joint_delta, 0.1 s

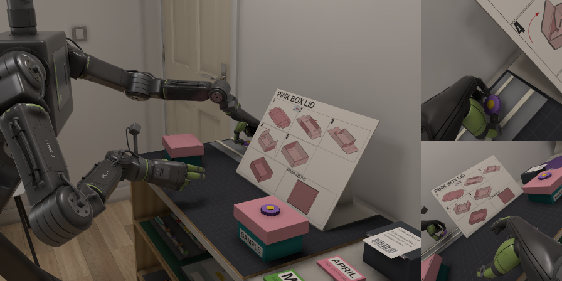R joints 26 43 -75 126 -31 -59 152, 419 -36 887, 46 78 -42, 86 -51 0, 82, tips 15 -2 125, 23 96 125, 6 95 125, -10 41 66, -21 39 60. L joints 59 29 -57 64 39 -60 35, 669 238 857, 0 0 -100, -100 -6 0, 23, tips 16 -20 107, 17 -72 108, 6 -45 63, -10 -41 57, -22 -41 52. Torso joints 434. Base. Camera 326 -1167 1362, 14 94 -32, 99 -15 0

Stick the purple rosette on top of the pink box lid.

R500500500499500500500501t500500500i500500500m500500500r500500500l501500500 L454583511694485426574485t500496499i500504499m500500500r499499499l500499499 B500500500
